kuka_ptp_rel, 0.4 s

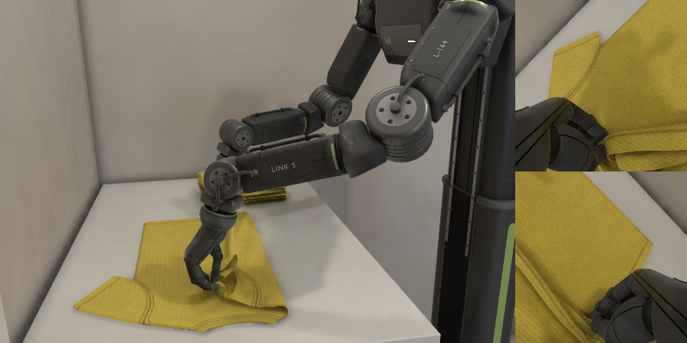R joints 19 13 -28 75 12 -71 24, 496 -153 28, -34 -1 -94, 94 0 -34, 0, tips 12 41 101, 18 47 105, 4 48 105, -10 41 102, -23 43 92. L joints 36 22 -49 58 34 -60 28, 551 197 31, -35 0 -94, -94 -1 35, 0, tips 11 -43 101, 19 -49 105, 2 -48 105, -10 -42 102, -24 -45 92. Torso joints 871. Base. Camera 590 984 464, -15 -95 -28, -99 16 -2

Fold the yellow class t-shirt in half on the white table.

R: PTP_REL {A1 0.81, A2 -0.33, A3 0.01, A4 -1.21, A5 0.12, A6 0.30, A7 -0.29}
R: SET_thumb({thumb_x -4.4, thumb_y -32.0, thumb_z 18.9})
R: SET_index({index_x 1.0, index_y 19.8, index_z 9.1})
R: SET_middle({middle_x -0.9, middle_y 11.1, middle_z 4.6})
R: SET_ring({ring_x 0.0, ring_y 7.2, ring_z 0.0})
R: SET_little({little_x -0.1, little_y 6.0, little_z 0.0})
L: PTP_REL {A1 0.72, A2 -0.54, A3 0.09, A4 -1.42, A5 0.30, A6 0.25, A7 -0.73}
L: SET_thumb({thumb_x -5.0, thumb_y 33.4, thumb_z 18.8})
L: SET_index({index_x 1.0, index_y -18.7, index_z 9.2})
L: SET_middle({middle_x -0.6, middle_y -10.8, middle_z 4.9})
L: SET_ring({ring_x 0.0, ring_y -6.6, ring_z 0.0})
L: SET_little({little_x -0.1, little_y -5.0, little_z 0.0})
